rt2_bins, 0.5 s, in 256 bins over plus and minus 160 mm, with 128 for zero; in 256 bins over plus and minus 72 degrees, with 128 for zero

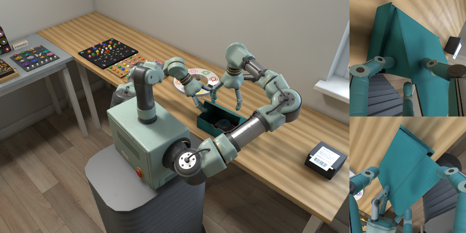R 438 -19 241, 9 9 -99, -97 -24 -11, 110, tips 0 -63 146, 55 32 147, -54 31 147. L 419 99 138, 31 -57 -76, 78 -30 55, 54, tips 0 35 147, 31 -17 146, -30 -17 147. Base. Camera -368 -667 1032, 46 59 -66, 78 -63 -3

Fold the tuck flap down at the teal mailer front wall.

0 119 147 104 125 128 124 57 128 128 128 128 128 128 128 128 128 128 128 128 128 128 128 164 128 127 128 128 127 128 128 128 128 128 128 128
